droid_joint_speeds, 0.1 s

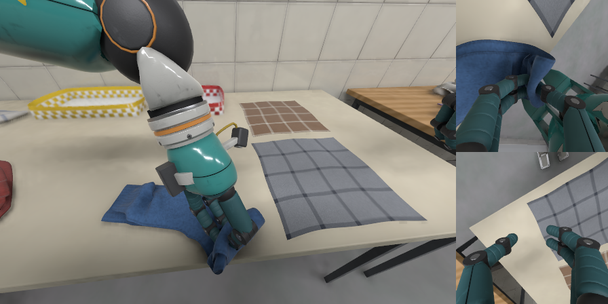R joints 62 90 -60 120 91 -79 -25, 367 -355 927, 0 -1 -100, 33 94 -1, 45, tips 0 -32 146, 12 30 147, -12 30 147. L joints 77 40 -85 112 -88 61 -53, 282 -2 826, -30 -29 -91, -64 -64 42, 4, tips 0 10 144, 12 -11 146, -12 -12 146. Torso joints 484. Base. Head 0 40. Camera 193 0 1049, 77 0 -64, 0 -100 0

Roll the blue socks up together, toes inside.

[0.00, 0.00, 0.00, 0.00, 0.00, 0.00, 0.00, 0.64, 0.000, 0.000, 0.000, 0.000, 0.000, 0.000, 0.000, 0.000, 0.000, -0.26, 0.10, 0.19, -0.32, 0.55, -0.02, -0.74, 1.00, 0.000, 0.000, 0.000, 0.000, 0.000, 0.000, 0.000, 0.000, 0.000, 0.000, 0.000, 0.000, 0.00, 0.00, 0.00]
